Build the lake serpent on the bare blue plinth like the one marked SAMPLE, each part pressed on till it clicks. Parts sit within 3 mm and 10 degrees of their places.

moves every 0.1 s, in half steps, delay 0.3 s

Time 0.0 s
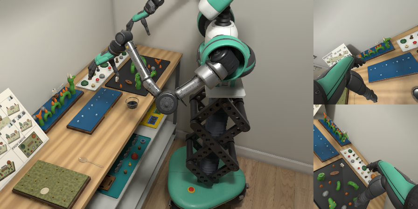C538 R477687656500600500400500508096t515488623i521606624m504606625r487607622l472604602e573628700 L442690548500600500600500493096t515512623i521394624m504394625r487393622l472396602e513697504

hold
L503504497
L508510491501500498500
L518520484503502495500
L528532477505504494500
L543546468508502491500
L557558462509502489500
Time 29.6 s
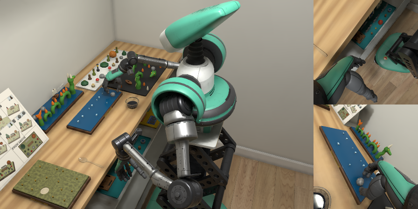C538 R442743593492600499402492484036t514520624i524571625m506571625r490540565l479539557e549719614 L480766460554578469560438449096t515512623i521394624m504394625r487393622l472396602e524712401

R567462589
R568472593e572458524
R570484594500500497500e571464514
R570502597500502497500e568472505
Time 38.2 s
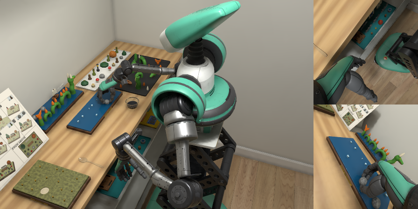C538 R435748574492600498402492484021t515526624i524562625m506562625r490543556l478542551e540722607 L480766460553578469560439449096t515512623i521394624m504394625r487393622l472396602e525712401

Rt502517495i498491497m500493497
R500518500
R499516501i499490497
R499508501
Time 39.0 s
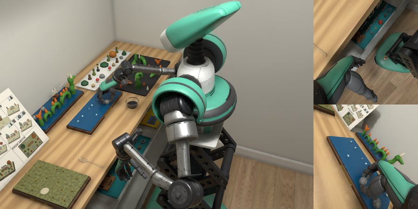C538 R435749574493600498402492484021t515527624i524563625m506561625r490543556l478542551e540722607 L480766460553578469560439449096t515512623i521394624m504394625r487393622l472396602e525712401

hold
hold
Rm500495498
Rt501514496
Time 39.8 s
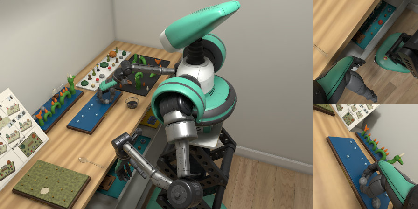C538 R435748574492600498402492484021t515526624i523563626m507562625r490543556l478542551e540722607 L480766460553578469560438449096t515512623i521394624m504394625r487393622l472396602e524712401

R500512500
R500516500t501517495i498491497m499493497
R500518500t501519494i498489497m499492497
Rt502521494m499491497
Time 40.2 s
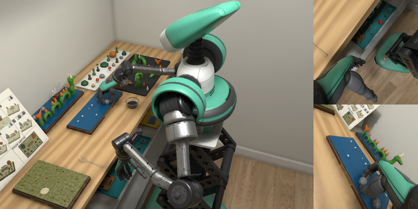C538 R435748574491600500402492484021t515526624i524563625m507561625r490543556l478542551e540723607 L480766460553578469560439449096t515512623i521394624m504394625r487393622l472396602e524712401

R499520501i498488496m500491496
hold
Ri499489496
hold
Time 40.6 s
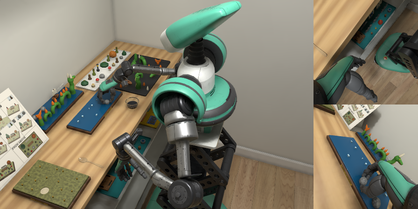C538 R435749574492600500402492483020t515527624i523563626m506562625r490543556l478542551e540723607 L480766460553579469560439449096t515512623i521394624m504394625r487393622l472396602e525712401

R500510500
R500502500
R500498500
R500496500
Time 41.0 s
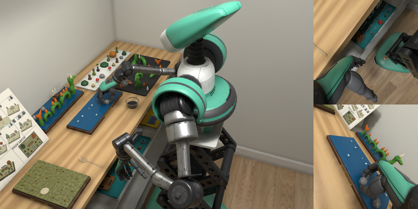C538 R435749574492600500402492483020t515527624i524562625m507561625r490543556l478542551e540723607 L480766460553579469560439449096t515512623i521394624m504394625r487393622l472396602e525712401

Rt502514496i498492498m499494497
hold
hold
Rm500494498
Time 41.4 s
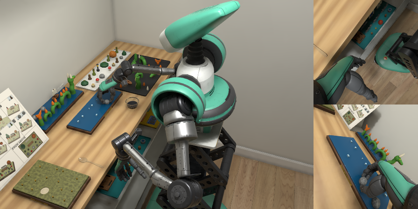C538 R435748574492600500402492483020t515527624i524562625m507561625r490543556l478542551e540723607 L480766460554578469560438449096t515512623i521394624m504394625r487393622l472396602e524712401

Rt501516496m500493498
R500502500500498500500t501517495i499490497m500493497
R501504501m500492497
R501506501497500500500i498490497
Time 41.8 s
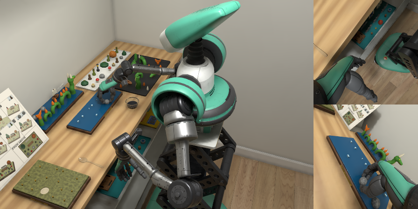C538 R435748574492600500402492483021t515527624i524563626m506561625r490543556l478542551e540722607 L480766460553578469560439449096t515512623i521394624m504394625r487393622l472396602e524712401

R500510500
R500514500500500500500t501519495
R500518500t502521494i498488496m499490496
R500522500t502523493i498487495m499489495
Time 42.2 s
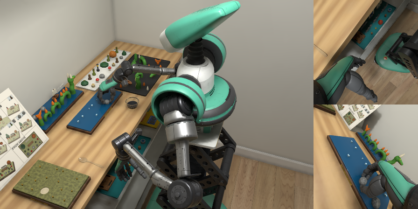C538 R435749574492600499402492483020t515527624i524563626m506562625r490543556l478542551e540722607 L480766460553578469560439449096t515512623i521394624m504394625r487393622l472396602e524712401

R499524501t503524492i498486495
Ri498487496
R499526501t503525492m500489495
hold
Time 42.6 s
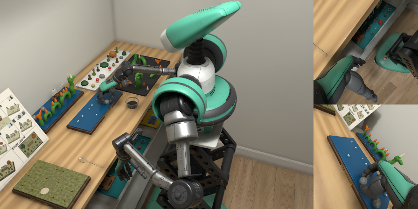C538 R435749574491600499402491483020t514527624i524562625m506561625r490543556l478542551e540723607 L480766460553579469560439449096t515512623i521394624m504394625r487393622l472396602e525712401

R499524501
R500512500
R500502500
R499498501
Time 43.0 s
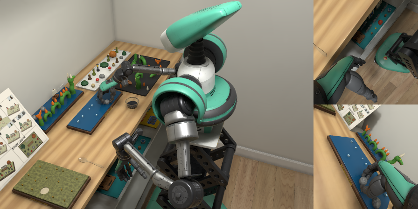C538 R435749574492600499402492483020t515527623i524563626m506561625r490543556l478542551e540722607 L480766460553579469560439449096t515512623i521394624m504394625r487393622l472396602e525712401

R500496500
Rt502522494i497488496m499490496
Rt502517496i498491497m499492497
hold
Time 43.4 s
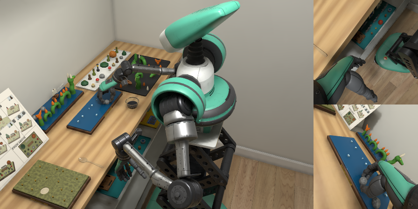C538 R435749574492600499402492483020t515528624i525563626m506562625r490543556l478542551e540722607 L480766460554578469560438449096t515512623i521394624m504394625r487393622l472396602e524713401

hold
R500502500t502520494i498490497
R500504500501498499500m500491496
R500508500t502521493i498489496
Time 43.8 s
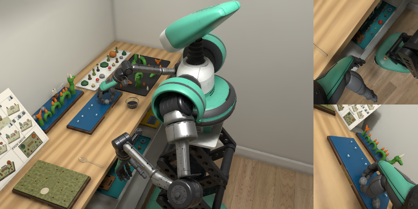C538 R435748574492600499402492483020t515527624i524563626m506561625r490543556l478542551e540722607 L480766460553578469560439449096t515512623i521394624m504394625r487393622l472396602e524712401

R500512500
R500518500t502523492i498488495m500490495
R500522500t502526491i498486495m500488495
R500526500t502529490i498485495m500487494
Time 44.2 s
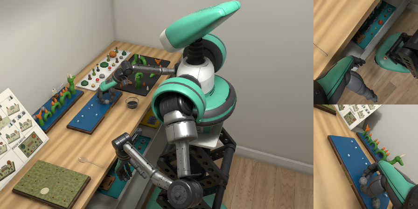C538 R435749574492600500402492482020t515527624i524563626m506561625r490543556l478542551e540722607 L480766460553578469560439449096t515512623i521394624m504394625r487393622l472396602e524712401

R499528501t503528490i497485495m499487494
hold
R500530500
hold
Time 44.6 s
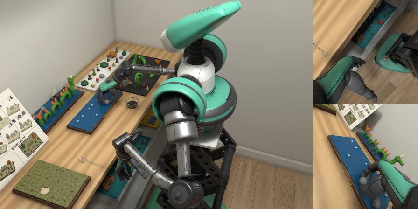C538 R435749574492600500402492482020t515528624i525563625m507562625r490543556l478542551e540722607 L480766460553579469560439449096t515512623i521394624m504394625r487393622l472396602e524712401

R499528501
R499514501
R499500501
R499496501
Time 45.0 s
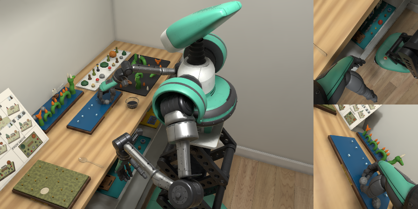C538 R435749574492600500402492482019t514528623i524563625m505562625r490543556l478542551e540722607 L480766460553579469560439449096t515512623i521394624m504394625r487393622l472396602e525712401

hold
R500496500t503525491i498486495m500488494
R500496500t502523492i498487495m500489495
Rt502520494i498489496m500491496
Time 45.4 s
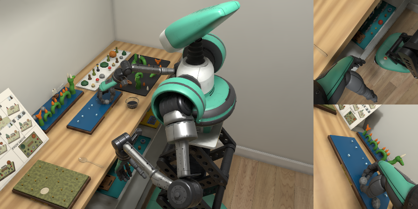C538 R435749574493600500402493482019t515528624i524563625m505561625r490543556l478542551e540722607 L480766460554578469560438449096t515512623i521394624m504394625r487393622l472396602e524713401

hold
Rt501518495i498490497m500492497
R500502500t501517495i499491497m500493497
R500504500t501512497i499494498m500495498
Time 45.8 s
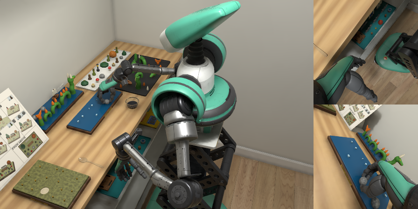C538 R435748574492600500402492482020t515528624i524563625m506561625r490543556l478542551e540722607 L480766460553578469560439449096t515512623i521394624m504394625r487393622l472396602e524712401

R500504500t500504499i500498499m500498499
Rt500499500i500501500m500501500
Rt500499500i500501500m500501500
Rt500498500i499502500m500502500
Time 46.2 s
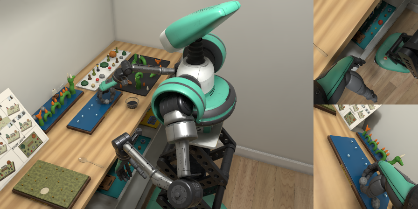C538 R435748574492600500402492482020t515527624i524563625m506561625r490543556l478542551e540722607 L480766460553578469560439449096t515512623i521394624m504394625r487393622l472396602e524712401

Rt500498500i499502500m500502500
Rt500495500i500505500m500506500r500499501l500499501
Rm500506500r500499502l501498504
Rt500496501r500498506l500499503
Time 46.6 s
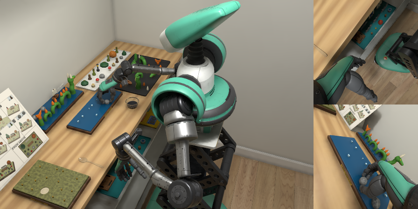C538 R435749574492600500402492482024t515525624i524565625m506564625r490543556l478542551e540722607 L480766460553578469560439449096t515512623i521394624m504394625r487393622l472396602e524712401

Rm501502500r500499504l501498505
Rl500500503
R501498501r500498503l500500503
R501494501t500502500i500497500m500497500r500499505l501499503
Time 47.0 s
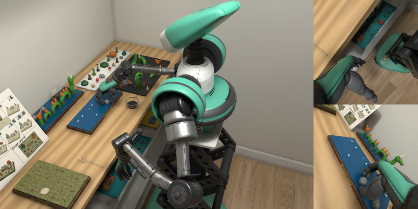C538 R435749574492600500402492482033t515522624i524570625m506570625r490541559l478541554e540722607 L480766460553578469560439449096t515512623i521394624m504394625r487393622l472396602e524712401

Rt500505500i500495500m500495500
Rt500506500i500495500m500495500
Rt500505500i500495500m500495500
Rt500505500i500495500m500495500
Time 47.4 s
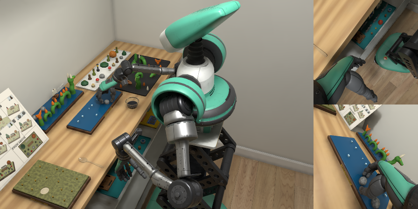C538 R435748574492600500402493482033t515522624i524569625m506570625r490539564l478540558e540722607 L480766460554578469560438449096t515512623i521394624m504394625r487393622l472396602e524712401

Rt500499500i500499500m500495500
Rt500502500i500498500m500499500
Rt501509498i499496499m500498499r500500499
Rt502516496i499493498m500496498r500500497l500500498
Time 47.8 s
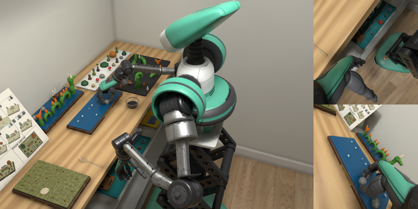C538 R435748574492600500402492482023t515527625i524565626m506564625r490540566l479539559e540722607 L480766460553578469560439449096t515512623i521394624m504394625r487393622l472396602e524712401

Rt501514496m499495498l501500497
Rt501514496i499492497m499494497r500500497
Rm500493497r500500497l501501497
Ri498491498r500500497
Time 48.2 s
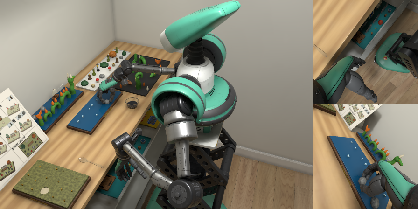C538 R435748574492600500402492482020t515528625i524563626m507562625r490540565l479539559e540722607 L480766460553578469560439449096t515512623i521394624m504394625r487393622l472396602e524712401

Rt502515496m500494498r500500497l500500498
R500502500499500501500r500501497l500500498
R500504500499500504500l500500498
R500508500t502517495i499491497m500493497r500501498l500501498
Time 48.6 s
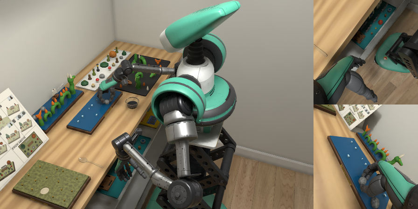C538 R435748574492600500402492482019t514529624i524563625m507562625r490540561l479540555e540722607 L480766460553578469560439449096t515512623i521394624m504394625r487393622l472396602e524712401

R500510500t503518495i498490497
R500512500r499501499l500501499
R500514500500500500500l500501499
Rm499493497r500501499
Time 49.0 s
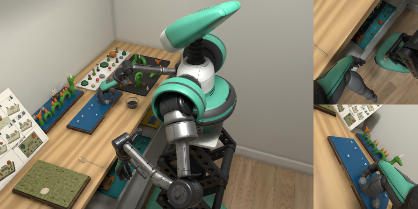C538 R435748574490600499402490482019t514528624i524563626m506561625r490541558l479540552e541722607 L480766460553578469560439449096t515512623i521394624m504394625r487393622l472396602e524712401

R500516500
hold
R499514501r499502499l500501500
R499506501
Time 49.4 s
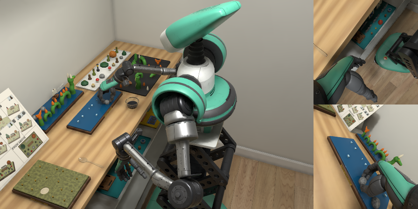C538 R435748574489599499402489482019t514528624i524563626m507561625r490541557l478541551e541723607 L480766460553578469560439449096t515512623i521394624m504394625r487393622l472396602e524712401

R499498501
R499498501
R499496501
hold
hold
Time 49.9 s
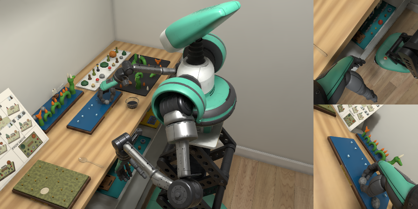C538 R435748574490600499402490482019t514528624i523562626m506561625r489543556l478542551e541723607 L480766460553578469560439449096t515512623i521394624m504394625r487393622l472396602e524712401

R500500500t502514496i499492497m500495498
R500502500t501505499i500497499m500498499
Rt500499500i500501500m500501500
Rt500499500i499501500m500502500
Rt500499500i499502500m500502500
Rt500498500i500502500m500503500
Rt500495500i500507500m500506500r500499501l500499501
Rt501494500i500507500m500507501l500500503
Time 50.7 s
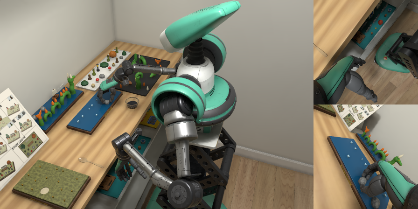C538 R435748574490599499402490482022t514526625i523564626m506563625r489543556l478542551e541723607 L480766460553578469560439449096t515512623i521394624m504394625r487393622l472396602e524712401

R500494500t501497500i500504500r500498506l500499504
R500484500t501500500m500503500r500499504l501498505
R503470506500498500500r500499506
R507458516500494500500t500501500r500499505l501500502
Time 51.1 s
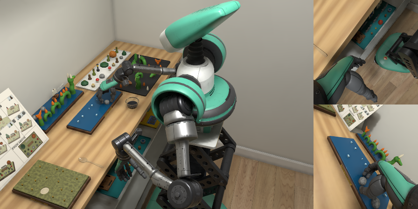C538 R435748574490599499402490482034t515521625i523571626m506569625r490542557l478542553e541723607 L480766460554578469560438449096t515512623i521394624m504394625r487393622l472396602e524712401

R519460538499488499500r500499504l500500502
R529468562500482497500r500500502
R539480586500474497500
R547494603500468497500
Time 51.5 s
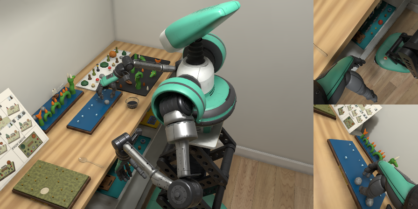C538 R436741577490599499403490479034t515522625i523571626m506571625r490540564l478540557e541721609 L480766460554578469560439449096t515512623i521394624m504394625r487393622l472396602e524712401

R553508611500466497500l501499501
R553514611500466497500
R552520610500468497500
R549526607501468496500
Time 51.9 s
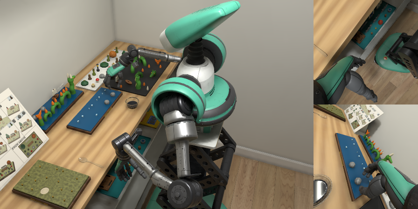C538 R446738596492600498409492460034t515522625i524571626m506571625r490540566l478540559e550713619 L480766460554578469560439449096t515512623i521394624m504394625r487393622l472396602e525712401

R543530593501472496500
R533530575501478499500
R524528549501484499500
R513520527
